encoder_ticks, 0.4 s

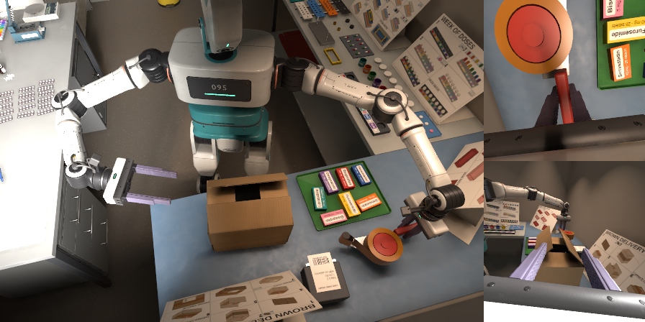R joints 70 61 -71 95 -20 59 -82, 471 -104 306, -1 99 -14, 100 1 0, 76. L joints 101 68 -118 49 -76 80 -89, 452 649 93, -1 1 -100, -93 -37 0, 22. Torso joints 379. Base. Camera 858 155 1086, -54 -7 -84, -10 99 -1
2845,2743,1244,3130,1818,2721,1114,76,3202,2817,701,2605,1188,2956,1032,22,379,0,0,2048

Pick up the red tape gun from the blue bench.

2845,2744,1244,3131,1818,2721,1113,76,3283,2839,649,2703,1184,2962,1401,0,379,0,0,2048
